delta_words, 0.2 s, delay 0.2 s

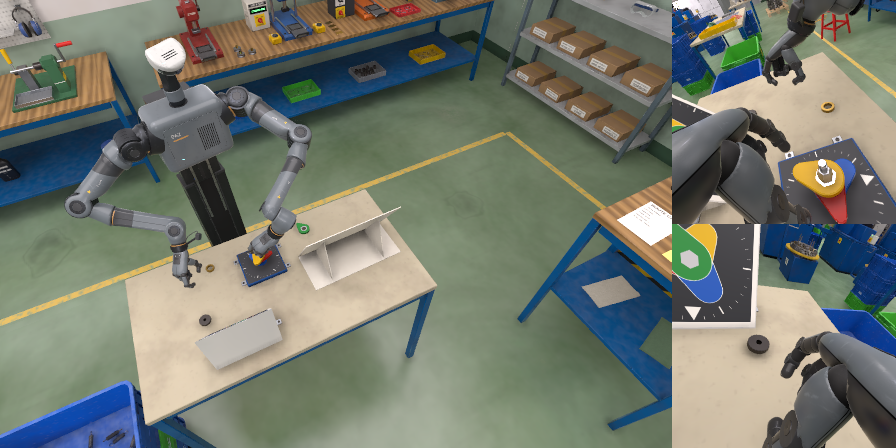R -620 1320 811, 28 96 -2, -23 5 -97, 29, tips 17 15 111, 27 77 112, 6 44 74, -13 40 66. L -345 1251 903, -12 96 26, 82 -5 57, 43, tips 17 -6 124, 27 -87 125, 6 -44 74, -13 -40 66. Base. Camera 1415, -3 77 63, 100 4 0

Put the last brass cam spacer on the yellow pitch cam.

R left 13 down 19 away 73 ccw 13 tipright 10 close 1t499498500i500503500m500500501r500501500 L right 14 up 2 away 16 tipaway 5 ccw 15 tipleft 4t500500500i500500500m500500501r500500500 B500500500
